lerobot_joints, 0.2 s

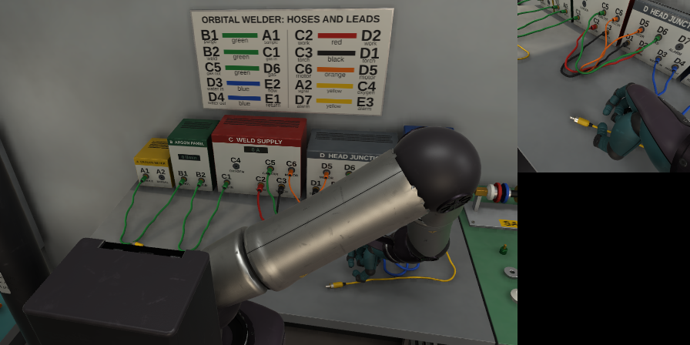R joints 78 57 34 101 23 40 -86, 405 -218 39, -13 38 -91, 94 33 1, 6, tips 17 32 106, 18 62 108, 6 43 74, -10 40 67, -21 39 60. Torso joints 692. Base. Camera -327 -192 761, 83 21 -53, 21 -98 -5
{"j1.pos": 78.0, "j2.pos": 56.9, "j3.pos": 33.6, "j4.pos": 100.8, "j5.pos": 22.7, "j6.pos": 40.3, "j7.pos": -85.7, "grip.pos": 6, "thumb_x.pos": 17.4, "thumb_y.pos": 31.7, "thumb_z.pos": 106.1, "index_x.pos": 18.0, "index_y.pos": 62.0, "index_z.pos": 108.2, "middle_x.pos": 6.3, "middle_y.pos": 43.4, "middle_z.pos": 74.4, "ring_x.pos": -10.0, "ring_y.pos": 40.0, "ring_z.pos": 66.6, "little_x.pos": -21.3, "little_y.pos": 39.0, "little_z.pos": 59.8, "t1.pos": 692.0, "forward.pos": 0.0, "left.pos": 0.0, "turn_left.pos": 0.0}

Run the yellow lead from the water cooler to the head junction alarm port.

{"j1.pos": 77.8, "j2.pos": 59.3, "j3.pos": 33.4, "j4.pos": 101.7, "j5.pos": 22.2, "j6.pos": 38.1, "j7.pos": -87.3, "grip.pos": 6, "thumb_x.pos": 17.5, "thumb_y.pos": 31.6, "thumb_z.pos": 106.1, "index_x.pos": 18.0, "index_y.pos": 61.8, "index_z.pos": 108.2, "middle_x.pos": 6.3, "middle_y.pos": 43.5, "middle_z.pos": 74.6, "ring_x.pos": -10.0, "ring_y.pos": 40.0, "ring_z.pos": 66.6, "little_x.pos": -20.8, "little_y.pos": 39.0, "little_z.pos": 59.2, "t1.pos": 692.0, "forward.pos": 0.1, "left.pos": 0.0, "turn_left.pos": 0.0}
